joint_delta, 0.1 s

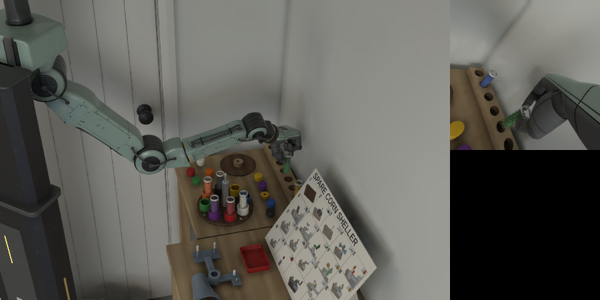R joints 51 35 72 21 -62 -38, 619 -530 134, 16 -20 -97, 93 -29 21, 10, tips 19 35 148, 21 77 150, 8 52 84, -13 49 74. Torso joints 667. Base. Camera -1024 -1097 1415, 72 36 -59, 45 -89 1

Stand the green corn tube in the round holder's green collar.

R498452619472440549490t501515495i502485496m500500496r500501497 B500500500
